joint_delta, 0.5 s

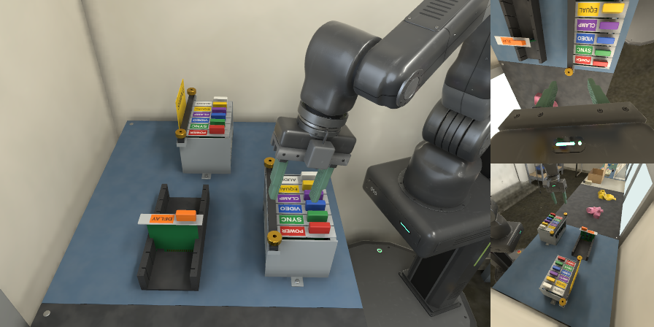R joints -22 17 95 -3 55 125, 500 97 236, 22 4 -98, -96 21 -20, 60. Torso joints 427. Camera 713 471 650, -25 -72 -64, -95 32 1

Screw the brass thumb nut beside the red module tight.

R495450541493455458500
